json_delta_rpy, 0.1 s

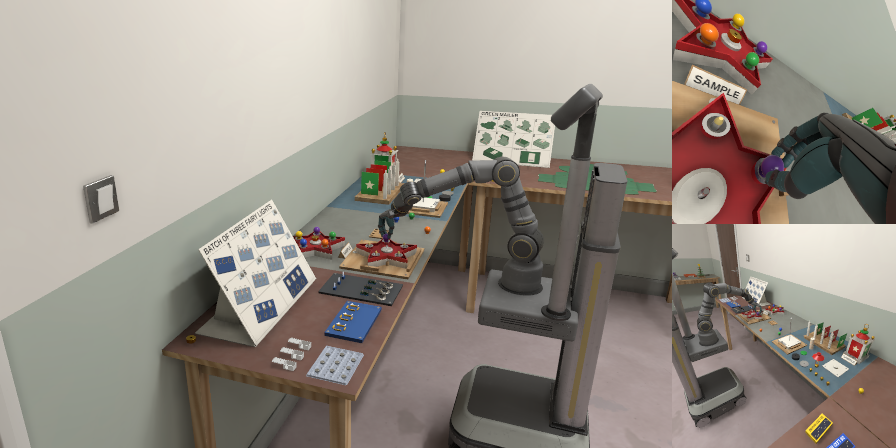R 538 37 850, 1 -1 -100, 81 -58 1, 14, tips 11 25 104, 19 52 105, 3 51 105. Base. Camera 26 1868 1640, 34 -87 -37, -93 -36 -1

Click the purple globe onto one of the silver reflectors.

{"arm": {"position": {"x": 0.3, "y": 0.3, "z": 8.7}, "grip": 0.01}}
